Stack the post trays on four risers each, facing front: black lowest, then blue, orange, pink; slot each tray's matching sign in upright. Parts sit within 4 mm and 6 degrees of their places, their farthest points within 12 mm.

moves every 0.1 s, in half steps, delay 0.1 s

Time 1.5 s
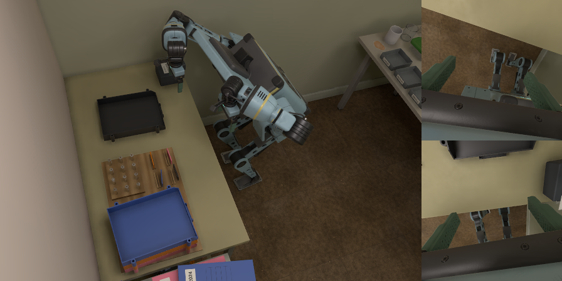C557 R485851561501600500460500592110e484821632 L544837496500600500460500592110e611801463

hold
R500496500e497504498 L500496500
R502484501e490510490 L502484501e509478512
R502470501e487506486 L503470502e515460518
R502458501e491496483 L503458502499500502500e516448520
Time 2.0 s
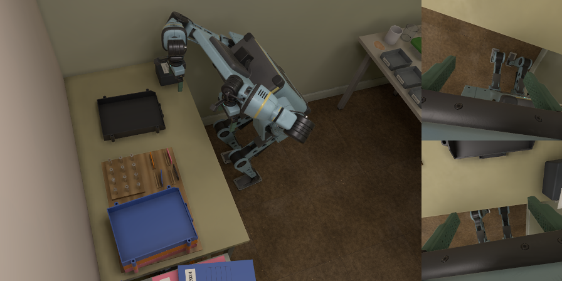C557 R485848561500600500460500592110e483822632 L544835496500600500460500592110e611799464

R503450499e495486484 L500452500e513446518
R503450499e501476487 L500450500e509448517
R500456500499500502500e505468496 L500454500e507450513
R500458500e507462499 L500456500e505452512
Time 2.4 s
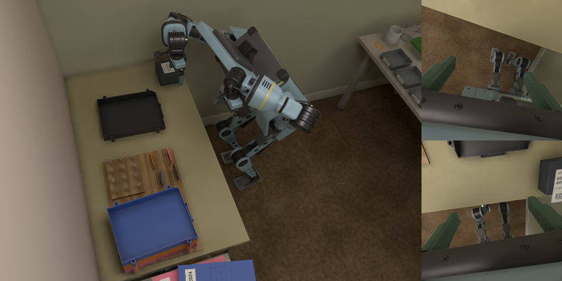C557 R486837561500600500461500592110e482819628 L544824496500600499460500592110e614788468

R500458500e507458499 L498458499e505454512
R498460499e508458498 L498460499e504456509
R498462499e507460499 L500462500e504456509
R500462500e507460499 L500462500e505458507
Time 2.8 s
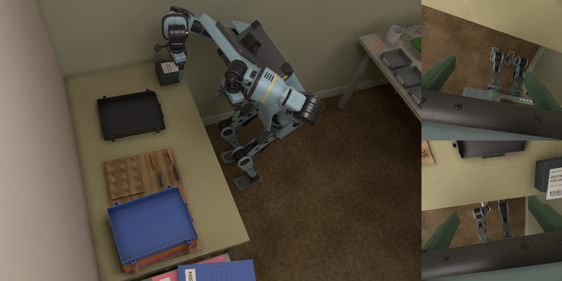C557 R485828561500600500461500592110e484810628 L544815496500600499460500592110e615778471

R500460500e507460499 L500460500e503458506
R498458499e507458499 L498458499e502456508
R498458499e507456499 L498458499e502456508
R500462500501500498500e506460501 L498462499e502458505
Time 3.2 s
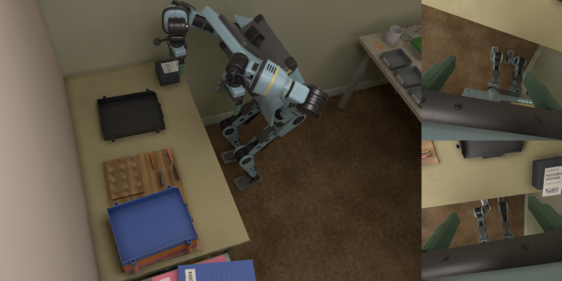C557 R485819561500600500460500592110e486801628 L544806496500600499460500592110e616769473

R500472500e503464502 L498472499e503460504
R498486499e501478503 L498486499e501472503
hold
R497502501
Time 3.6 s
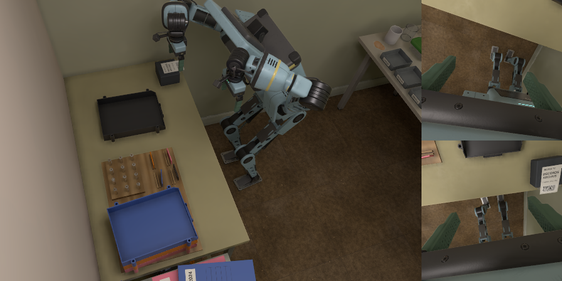C557 R485815560501600500460500592110e487794628 L544801496500600499460501592110e616760473

L500498500
hold
hold
B501501500
B502503500
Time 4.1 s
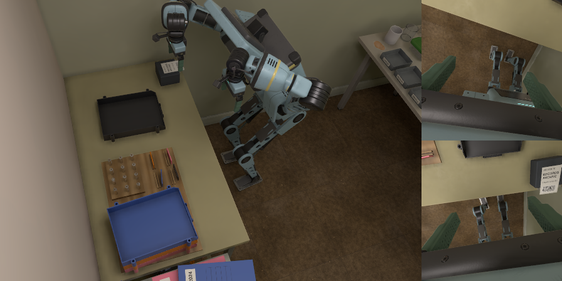C557 R485815561500600500460500592110e486794629 L544801496500600499460500592110e616760473

B505507499
B508512498
L499500497501500498500 B512516497
B514519497
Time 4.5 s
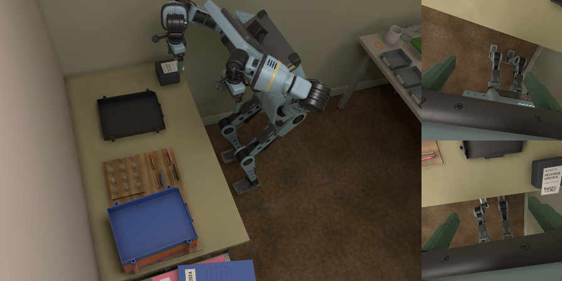C557 R484815558500600500461500592110e486794625 L543801493500600499460501592110e615760470

B517522497
B519526496
B521529495
B523532495
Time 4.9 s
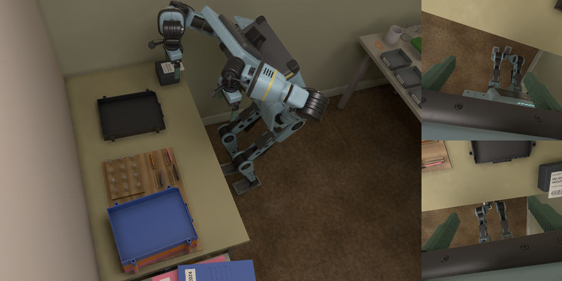C557 R481815548500600500462500592110e484794615 L539801482501600499461501592110e611760459

B525533495
B526535495
B527537494
B528538494
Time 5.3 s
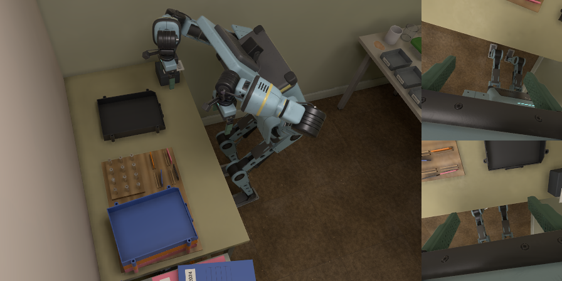C557 R477815532500600500463500593110e480794600 L533801466501600500462501593110e605760441

B528538494
B528538494
B528538494
L500500500 B528537495
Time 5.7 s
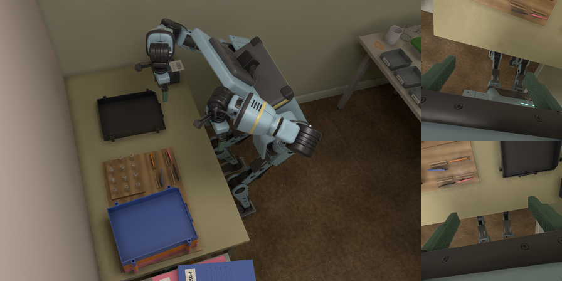C557 R471815514500600500465500594110e476794582 L526801447501600500464501593110e598760421

B526536495
B525534495
B524532495
B522530495
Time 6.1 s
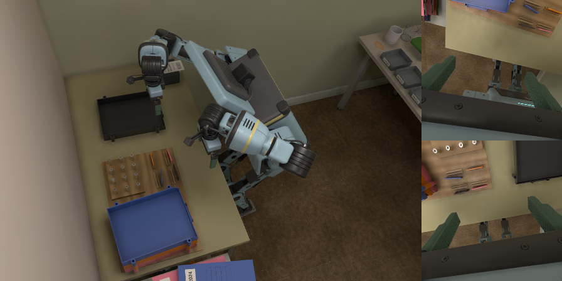C557 R465815497500600500466500594110e471794565 L520801429501600500466500594110e590760402

B520527496
B517524496
B515521497
B512517497
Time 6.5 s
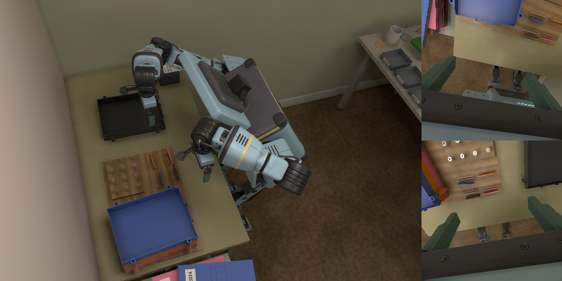C557 R461815484500600500467500595110e468794552 L514801415501600500467500594110e585760388

B510513498
B507509499
B504505499
hold
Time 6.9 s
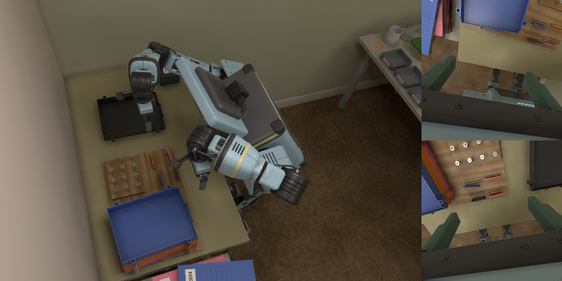C557 R459815478500600500468500595110e466794546 L512801409501600500468500595110e582760381

hold
hold
hold
hold
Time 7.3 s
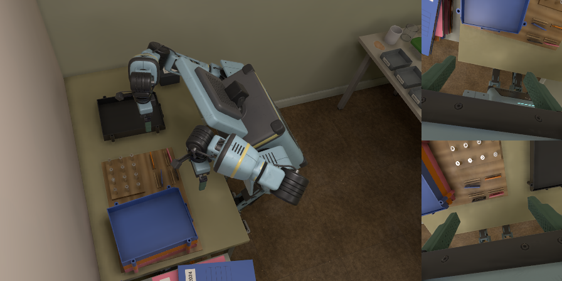C557 R459815478500600500468500595110e466794546 L511801409500600500468501595110e581760380

hold
R503500499498500499500
R506502496497500497500
R510504492494500493500
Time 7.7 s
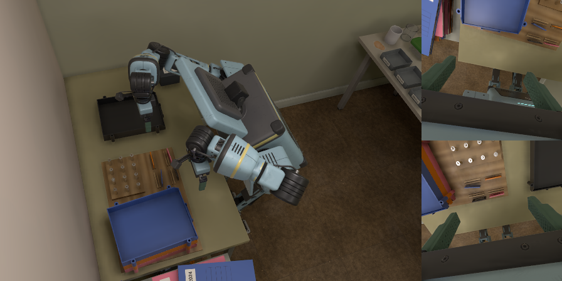C557 R459815478501600500468501595110e466794546 L511801409500600500468501595110e581760380

R515506487493502490500
R520506485491502487500e498504504
R525506483490502482500e499502506
R531504479488504479500e497508507
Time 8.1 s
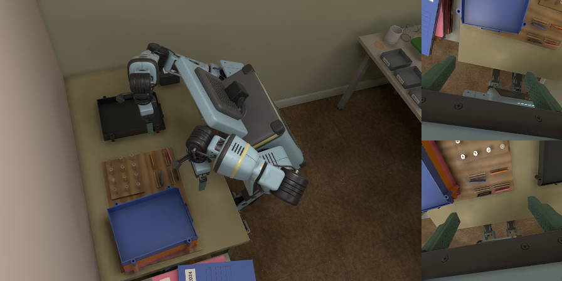C557 R462816475507600495469507595110e465796546 L511801408501600500468501595110e581760380

R537504477485504476500e493514506
R542502475484506473500e494514508
R545496474484508468500e494516508
R550492472483508464500e493518506
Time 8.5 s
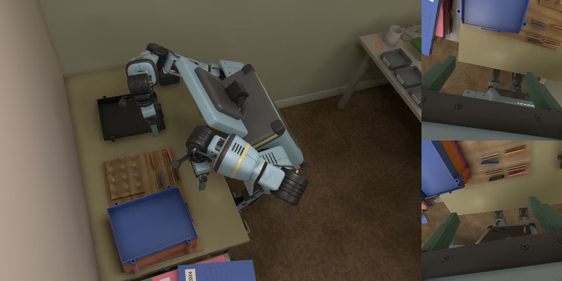C557 R470817470524596484475522594110e464798547 L511801409500600500468501595110e581760380

R554486472482510461500e492520507
R556478473484512458500e493520510
R555468475485512451500e493520510
R555458475487514446500e492526512
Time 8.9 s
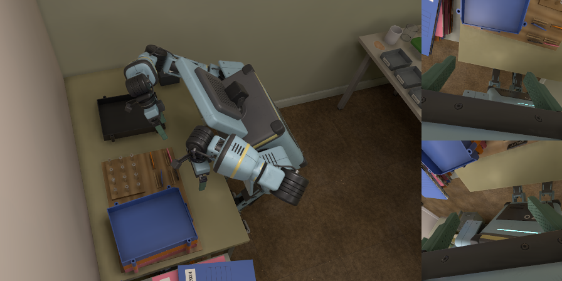C557 R481814464548582470491539592110e463802549 L511801409501600500468501595110e581760380

R552450477489516442500e492526512
R547442479491518437500e493530516
R539432482493518433500e492528512
R527424484497518429500e493530515
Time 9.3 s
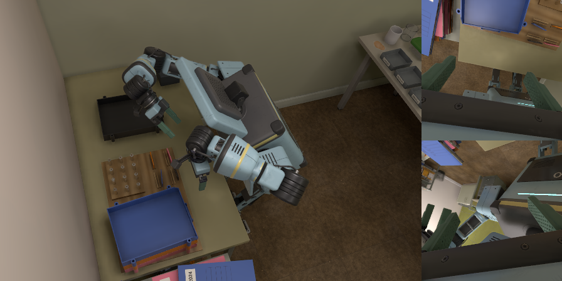C557 R492803459573553456521544587110e461807551 L511801408501600500468501595110e581761380

R515418487501518424500e494530517
R500414489505518421500e494532517
R483414490508516418500e496530518
R467418492513514414500e493534515
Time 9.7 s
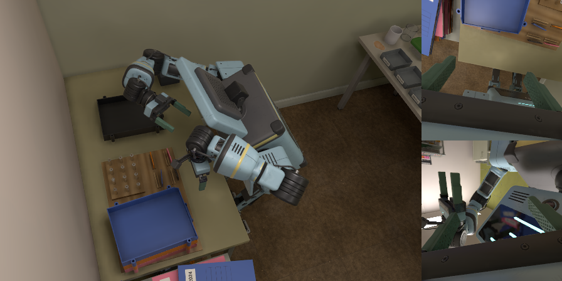C557 R496785456583509445552523582110e460813555 L511801409500600500468501595110e582760380

R449424490518512412500e496534514
R433432492521510409500e498532519
R420448492522508407500e499534522
R408466489526504404500e500534520
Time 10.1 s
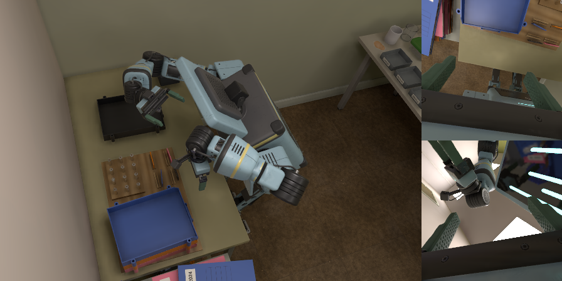C557 R486769454568465436559474577110e459819558 L511801408500600500468500595110e581760380

R402484489528500403500e501532518
R398504487531498402500e502534521
R395528481534496399500e502534516
R399550472540494397500e502528514
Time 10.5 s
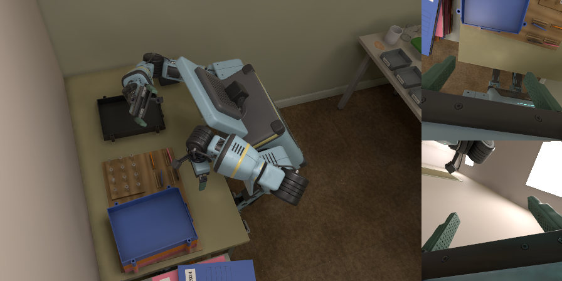C557 R465765452532443425522427565110e459826563 L511801408501600500468501595110e581760380

R410572462543492399500e502518510
R424588455544494402500
R439596451546496407500
R452602452546498413500
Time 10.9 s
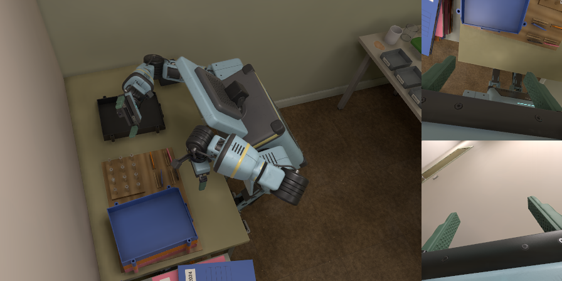C557 R445779444497458409457419539110e460830564 L511801409500600500468501595110e582760380

R463602459546502418500
R474608466547506420500e496484479
R487606476547508425500e497478481
R494604489546512427500e497478477
